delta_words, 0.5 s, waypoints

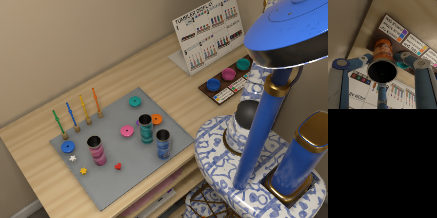R 477 1086 1302, 0 100 2, -74 2 -67, 50, tips 0 -32 145, 29 17 145, -29 16 145. Base. Camera 2084, -1 79 62, 100 2 0

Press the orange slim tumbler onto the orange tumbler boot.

R right 0 tipnear 1 open 5t500497500i502501500m498501501 B500500500
